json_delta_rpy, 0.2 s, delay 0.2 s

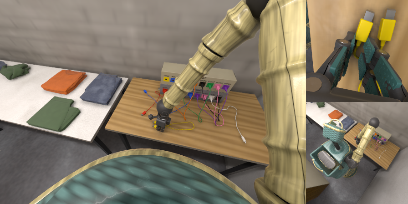R 482 77 22, 0 3 -100, 100 -7 0, 17. Base. Camera 124 23 703, 62 19 -76, 30 -96 0

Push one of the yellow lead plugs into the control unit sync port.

{"arm": {"position": {"x": 1.4, "y": -0.4, "z": 24.7}, "rotation": {"roll": -0.1, "pitch": -0.1, "yaw": -2.0}, "grip": 0.00}}
